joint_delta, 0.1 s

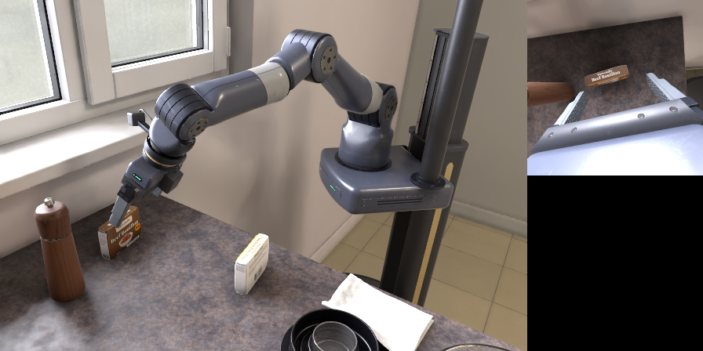R joints -39 67 25 -28 80 75, 663 355 98, 40 -27 -87, -55 -84 1, 110. Torso joints 523. Camera 581 1081 518, -18 -87 -45, -98 19 4

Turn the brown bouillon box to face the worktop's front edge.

R490515473489509504500
